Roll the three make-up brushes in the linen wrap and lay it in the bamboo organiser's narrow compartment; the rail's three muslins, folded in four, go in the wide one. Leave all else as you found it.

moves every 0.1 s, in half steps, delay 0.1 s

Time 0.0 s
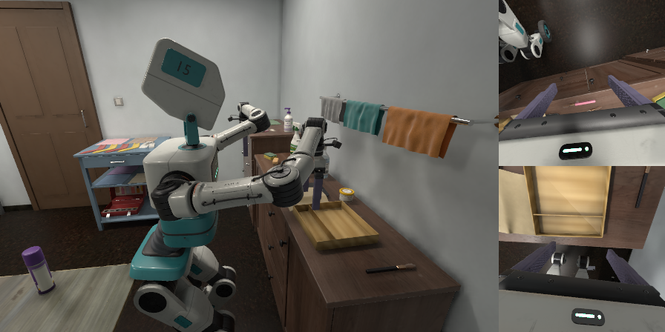C520 R556607437500600500504500400128e522562374 L494606588500600500496500600128e513547516

hold
B500500503
B501500510
B502500520
R500500502 B503500531
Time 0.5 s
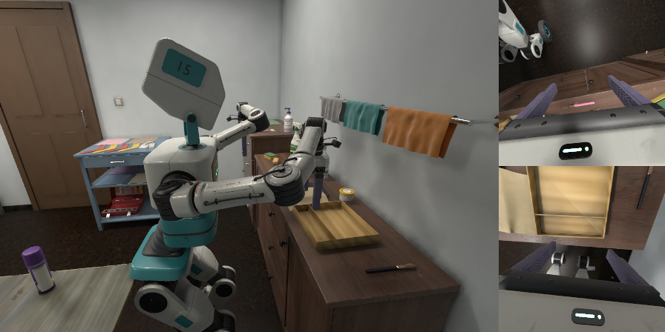C520 R556607440500600500507500400128e524562377 L490606590500600500493500600128e511547519

L498500502 B504500540
R500500502 B505500549
B505500556
R500500502 B506501563
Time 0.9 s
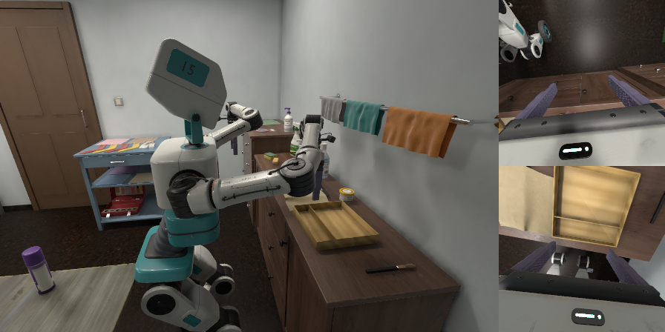C520 R558607459500600500522500402128e536562391 L470606598500600500478500598128e502547530

L498500500 B507501568
B507500572
B507500575
L498500500 B507501577
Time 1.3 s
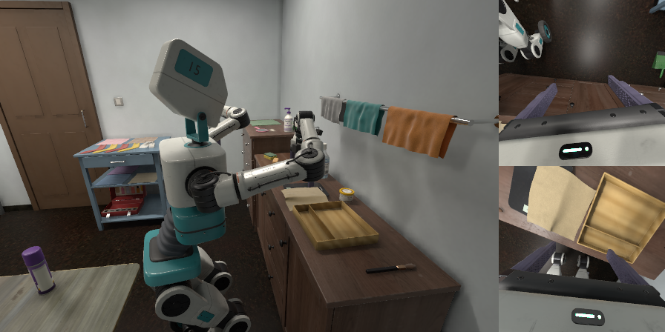C520 R555607487500600500543500410128e549562416 L439606603500600500457500590128e485547544

R500500502 B507501578
B507500577
B507500574
B507501570
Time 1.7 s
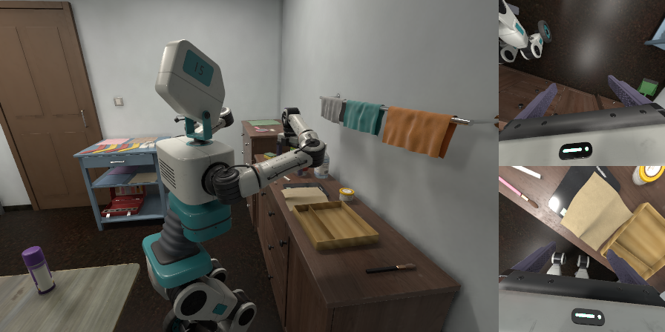C520 R546607516500600500563500422128e556562446 L405606600500600500437500578128e464547554

B507501565
R500500500 B506500559
L502500500 B505500552
B504500544
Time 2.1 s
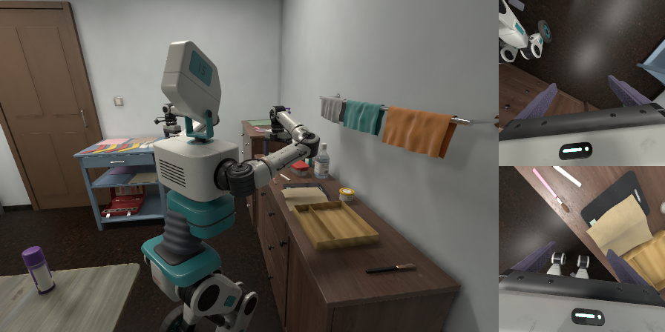C520 R534607536500600500576500435128e557562469 L380606593500600500424500564128e446547559

L502500500 B503500534
R502500498 B502500525
L502498500 B501500515
R502500498 B502500506
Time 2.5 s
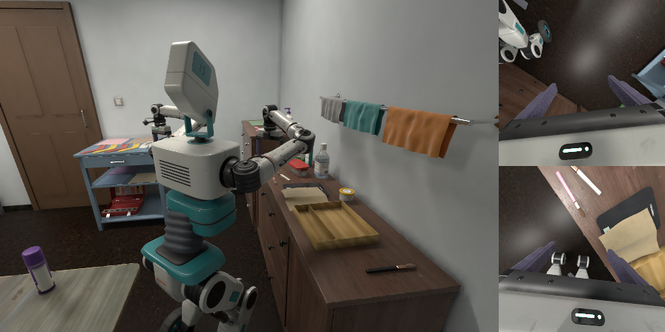C520 R527607544500600500581500442128e556562479 L369606588500600500418500558128e438547559

L502500500 B511500500
B526500499
B538500499
B541500500
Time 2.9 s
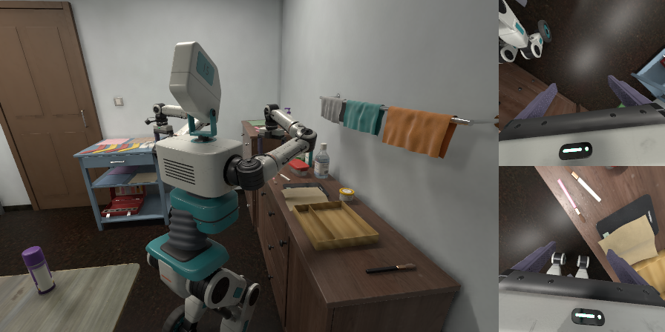C520 R533607552500600500581500442128e562562487 L375606596500600500419500558128e444547567

B533500500
B516500500
B503500496
B498500487
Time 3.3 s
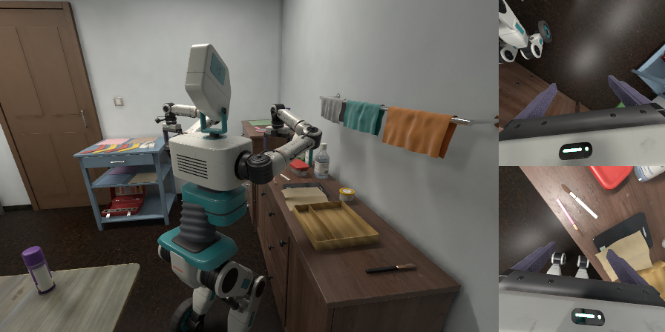C520 R539607559500600500581500441128e567562494 L381607604500600500419500558128e450547575

B500500475
L504500502 B503500464
R502500498 L504500502 B505500455
B505500447
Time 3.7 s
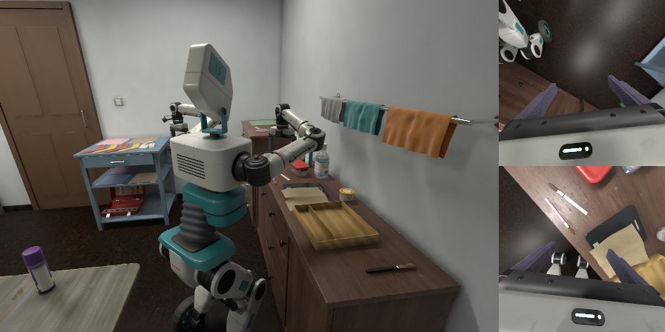C520 R548607551500600500575500433128e570562482 L397607612500600500425500567128e462547575

B505500439
B506500432
L502500500 B507499428
R502502500 B507499425
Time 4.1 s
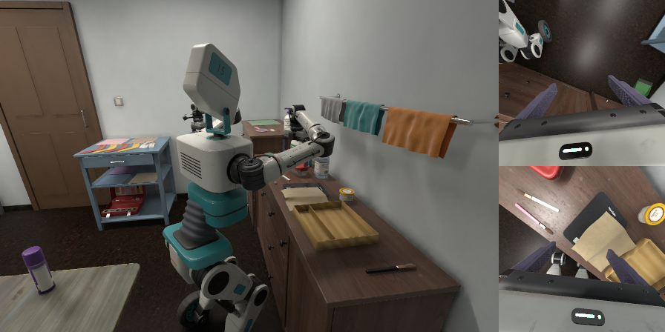C520 R565606531500600500559500419128e572562460 L429607623500600500441500580128e485547573

B506499424
R500500498 B506500424
B506500426
B506500429
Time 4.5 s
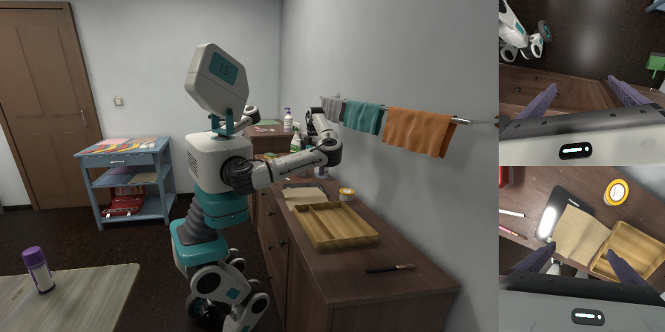C520 R579607505500600500539500408128e569562434 L468607626500600500461500592128e511547565

B506500434
B506500441
B505499449
R500500502 B503499458
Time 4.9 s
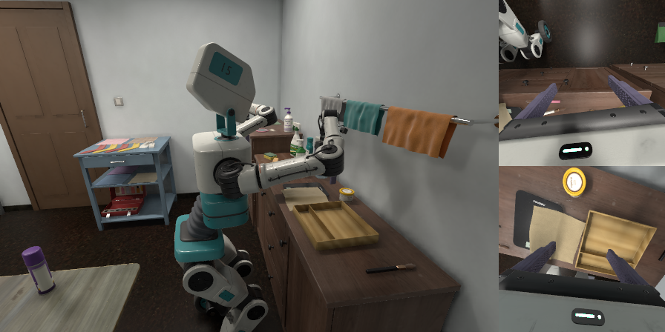C520 R585607483500600500521500402128e562562415 L499607623500600500479500598128e529547554

L498498500 B502500467
B502500478
R500500502 L498502502 B501500489
R500500502 L498500502
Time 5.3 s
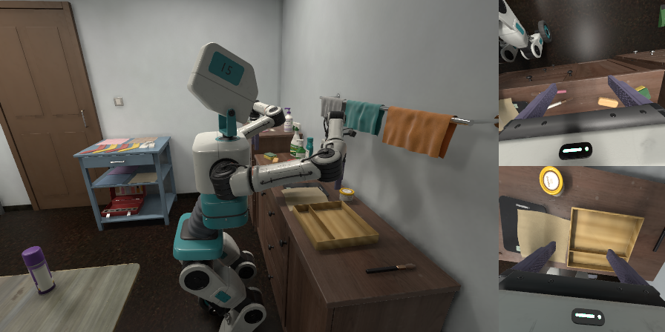C520 R586607474500600500514500401128e558562408 L510606620500600500486500599128e536547549

hold
hold
hold
hold
hold
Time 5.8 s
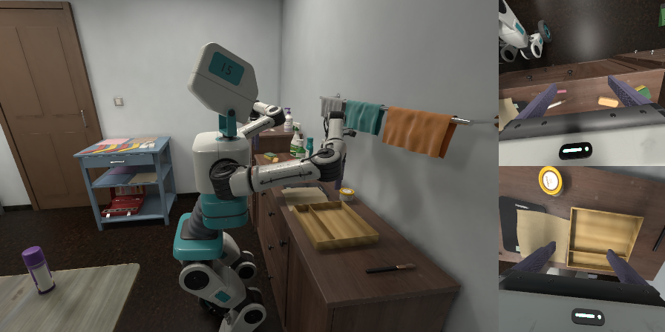C520 R586607475500600500514500401128e558562409 L510606620500600500486500599128e536547550

hold
R500492500e500492500 L500492500e500492500
R500480500e500480500 L500478500e500480500
R500466500e500466500 L500466500e500466500
R500456500e500458500 L500458500e500458500
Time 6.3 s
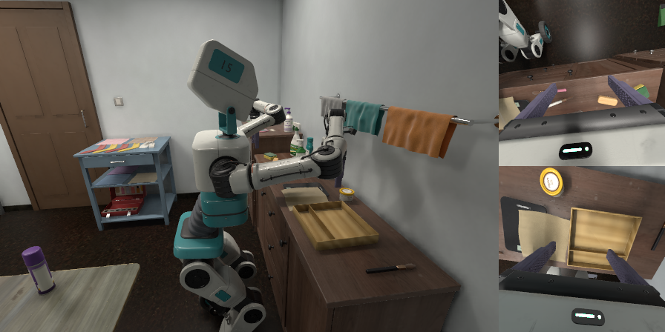C520 R586602474500600500514500401128e558558409 L510602620500600500486500599128e536543550

R500448500e500452502 L500448500e498454500
R500452500e500456502 L500452500e498456500
R500456500e500458500 L500458500e500458500
R500460500e500458500 L500460500e500460500
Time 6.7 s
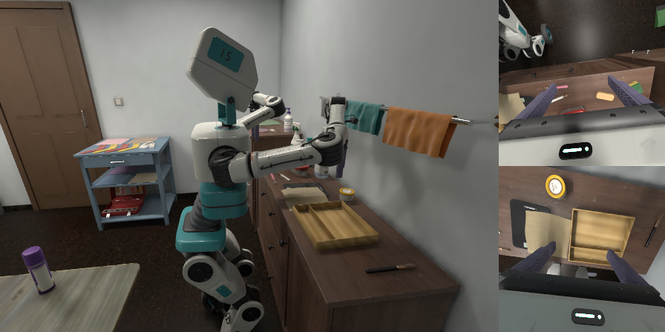C520 R586591474500600500514500401128e558548409 L510591620500600500486500599128e535533550

R500462500e500460500 L500460500e500462500
R500462500e500462500 L500462500e500462500
R500462500e500462500 L500462500e500462500
R500464500e500464500 L500464500e500462500
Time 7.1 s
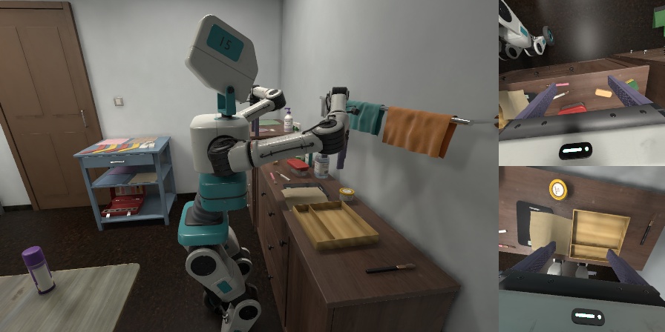C520 R586582475500600500514500401128e558539409 L510582620500600500486500599128e535524550

R500464500e500464500 L500464500e500462500
R500464500e500462500 L500464500e500462500
R500462500e500462500 L500464500e500462500
R500468500e500466498 L500468500e502466500
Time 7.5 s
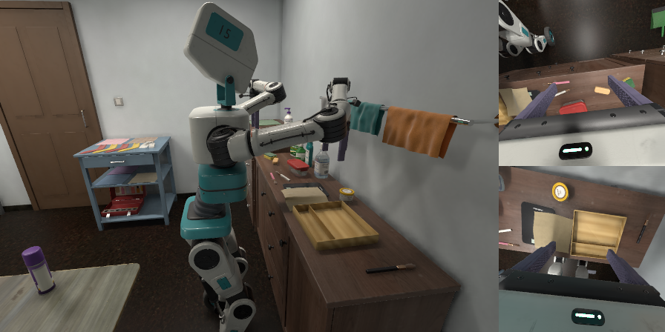C520 R586574475500600500514500401128e558530409 L510574620500600500486500599128e535515550

R500480500e502474496 L500480500e504474500
hold
L500500500
hold
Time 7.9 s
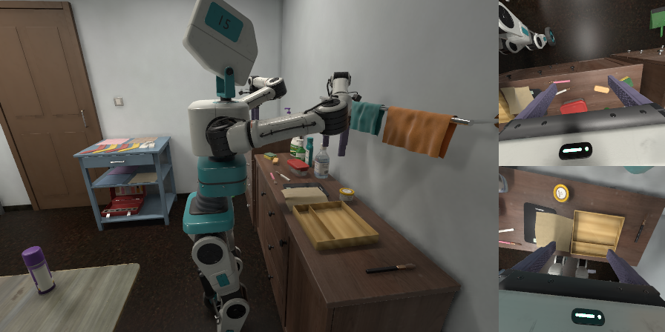C520 R586572474500600500514500401128e558527409 L510572620500600500486500599128e536512550

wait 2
L500498500
R500500500
L496500502500498500500
L490502501502494502500
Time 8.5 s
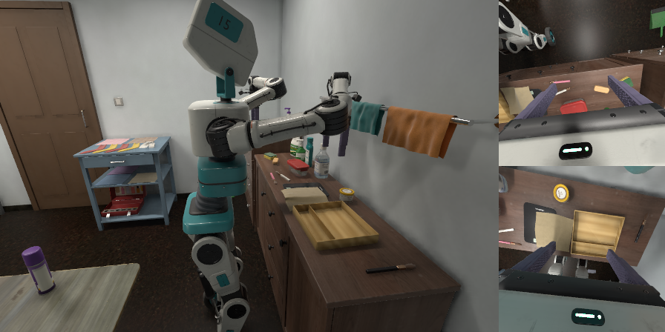C520 R586572475500600500514500401128e558527409 L510571620500600500486500599128e536512550

L486502502502490504500
L482502502502488504500e505518507
L477502504502486504500e507524509
L473504503504484504500e507524509
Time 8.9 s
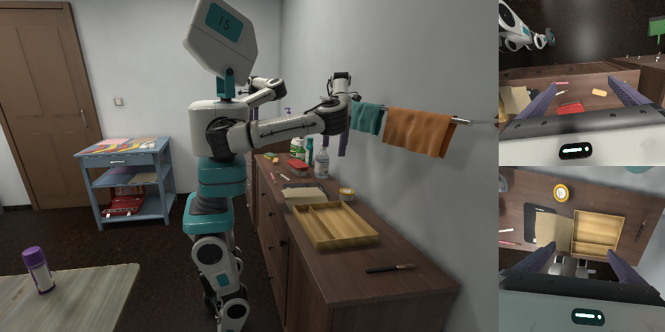C520 R586572474500600500514500401128e558527409 L506572620497600501478498598128e537516551

L470502503505482507500e507524509
L468502502505480509500e509532509
L465500504507478509500e509536511
L461498506509476509500e507536513
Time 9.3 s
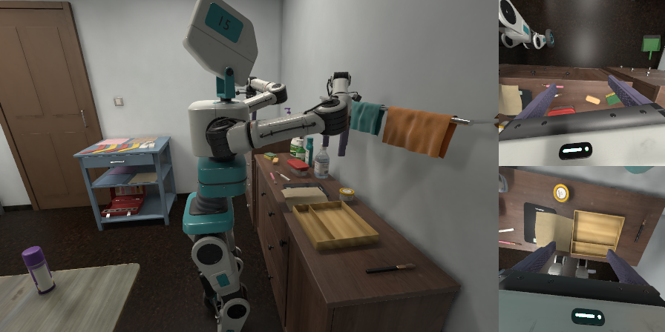C520 R586572474500600500514500401128e558527409 L499572621492600504464493593128e539522553

L457496503509474509500e506540515
L456494501511472509500e507544513
L453492503515470510500e504548515
L453488503517470510500e505552513
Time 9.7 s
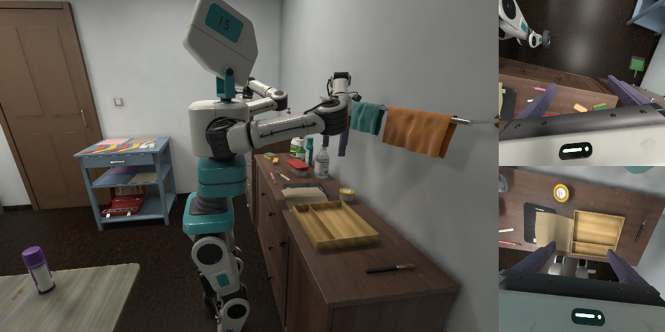C520 R586572475500600500514500401128e558527409 L490571622484598511447482583128e540532556

L454484501519468512500e500556518
L456480501521468512500e500564516
L458476499525470513500e496564514
L460472500527470511500e492564517
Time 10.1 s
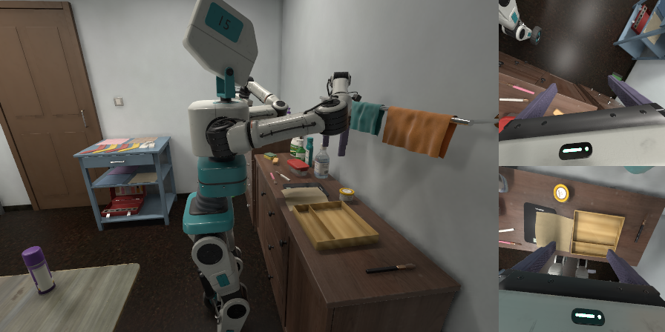C520 R586572475500600500514500401128e558527409 L479567622471594521431465563128e540545559

L462468498529470511500e488564519
L466464498533472512500e484570518
L472462497537476512500e480574516
L478458496539478512500e476572513
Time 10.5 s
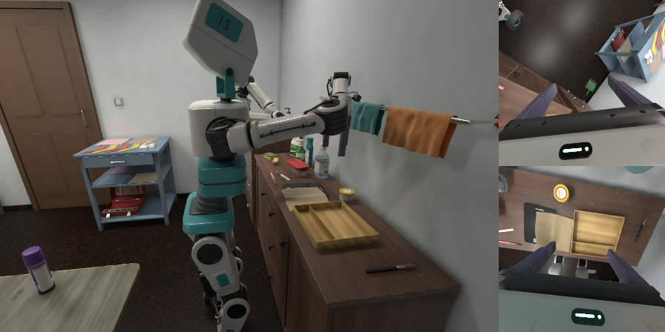C520 R586572474500600500514500401128e558527409 L472560622457583535424446536128e536561563

L487456494541482513500e468572517
L493454493543486511500e462574518
L501454494543492511500e458572517
L513452495542500517500e452570515
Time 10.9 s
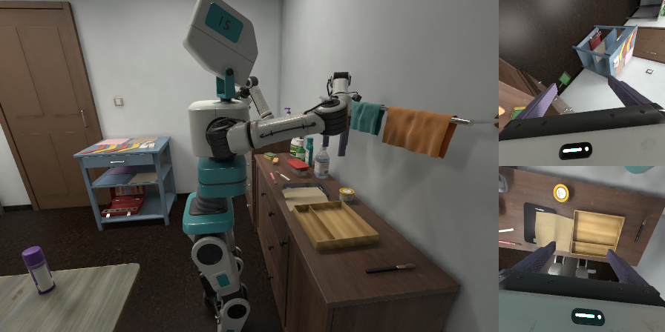C520 R586572475500600500514500401128e558527409 L469549620445564554426433505128e528577567

L532444498537514530500e448572512
L558432502524532555500e445566510
L584426503507544583500e443560508
L605432500495546602500e447550504
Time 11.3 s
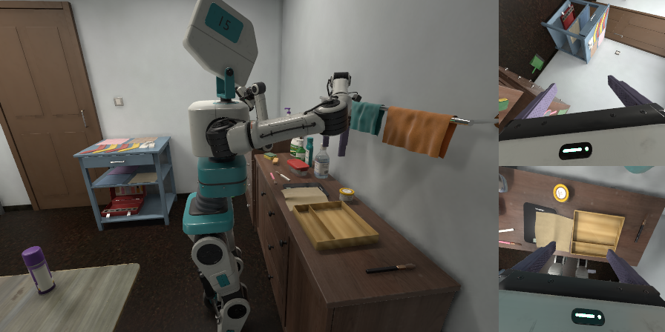C520 R586572474500600500514500401128e558527409 L479536620442530576452412498128e516592569

L619446495490540610500e452544501
L630464486489534614500e452540499
L638482475493530618500e448538500
L643500462497526620500e446536500
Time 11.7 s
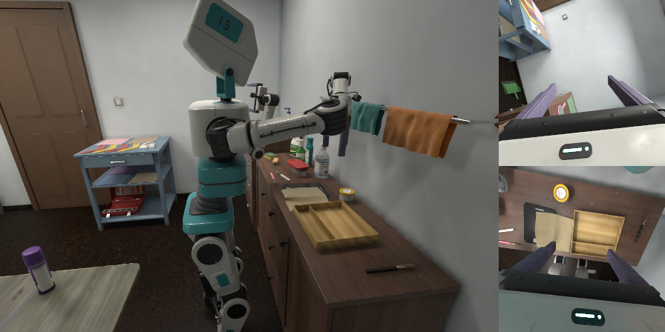C520 R586572475500600500514500401128e558527409 L506525617458491591535407507128e505601569

L648524452500522623500e444534498
L650548440506518625500e442530500
L645572428512516626500e440528499
L634598416518514627500e438524499
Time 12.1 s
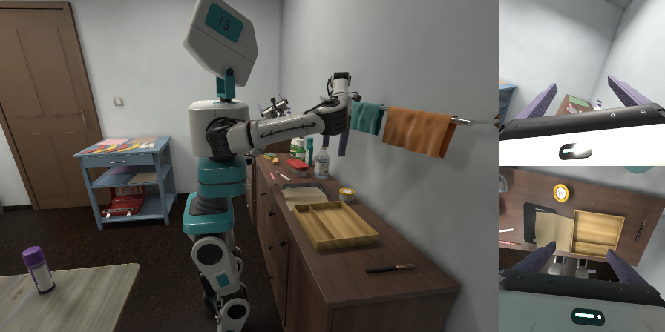C520 R586572474500600500514500401128e558527409 L539533605496466594597475495128e492608569

L621622405524514625500e434522499
L604644395530516624500e432518498
L581658386539516621500e431514502
L556652392554514615500e433506509
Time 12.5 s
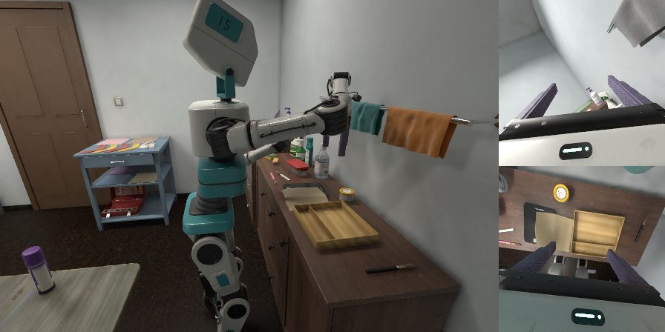C520 R586572475500600500514500401128e558527409 L564562583542465584575566490128e477613568

L536612415575510599500e435494523
L529542453606500578500e444478548
L536464484641488554500e460458572
L545424497659480536500e473442581
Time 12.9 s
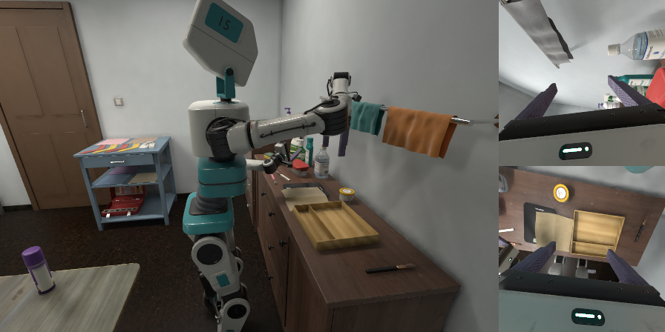C520 R586572474500600500514500401128e558527409 L572580567569455556517586548128e465608578

L547432493664474528500e479434582
L550466487664468524500e485428577
L552500486663466520500e494424572
L547528477656468511500e505422565
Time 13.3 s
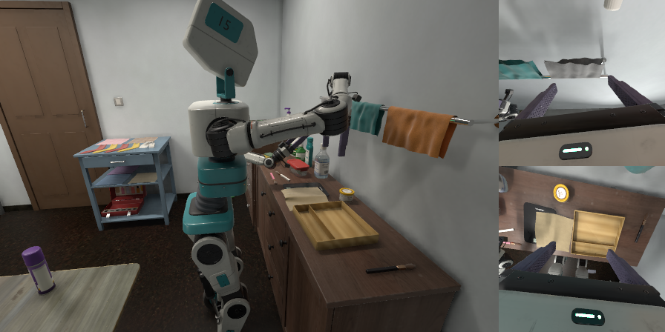C520 R586572475500600500514500401128e558527409 L582569565576436495489479597128e462593595

L533552459645478500500e520420557
L510570445634492489500e527418549
L487580452621504481500e524422541
L471578471611512478500e516424534
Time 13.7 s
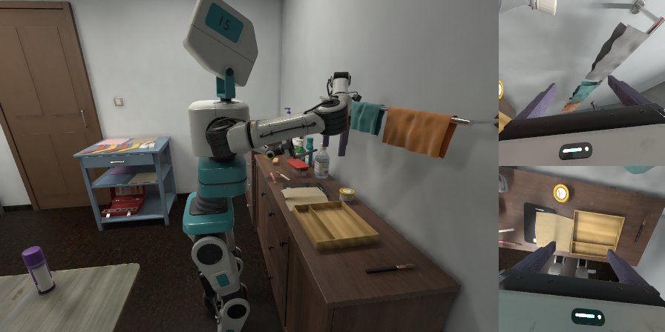C520 R586572474500600500514500401128e558527409 L587582555578466448475406524128e467575606

L460550481598520471500e513426528
L452502477577532462500e510440519
L444462462557544460500e513458511
L437448453544550463500
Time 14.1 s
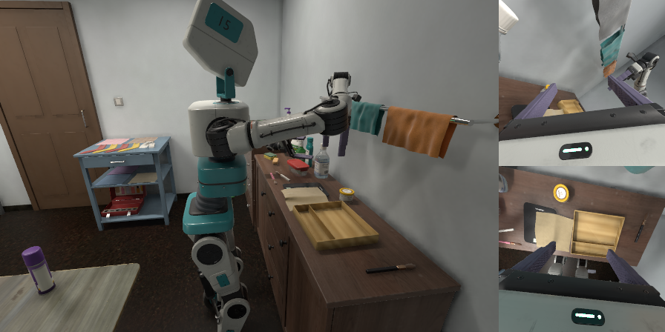C520 R586572475500600500514500401128e558527409 L578588550561492421449420469128e469562610

L430450456540550468500
L427466468541550474500
L429484486545546479500
L437498503548540483500
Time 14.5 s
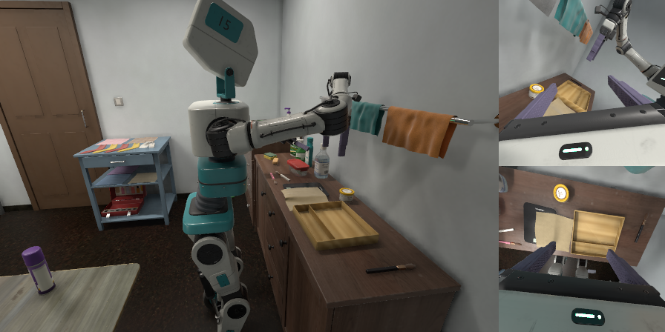C520 R586572474500600500514500401128e558527409 L563580542527512405421446471128e471556611

L443510520550536487500
L452516537551530492500
L460518552551524494500e506476503
L467520561551518496500e502476502
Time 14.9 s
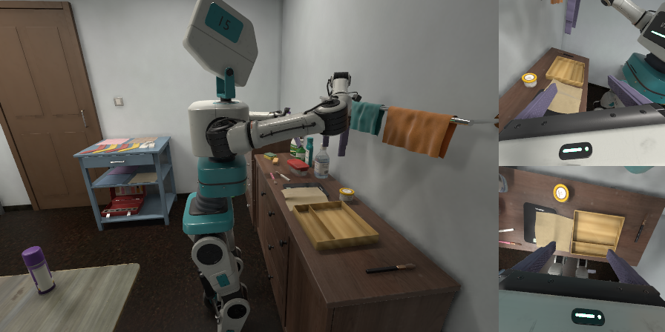C520 R586572475500600500514500401128e558527409 L551582548507547412410465474128e471551612

L474520568551512498500e500480502
L482522570550506502500e500484502
L486528569546502503500
L491534561542500505500
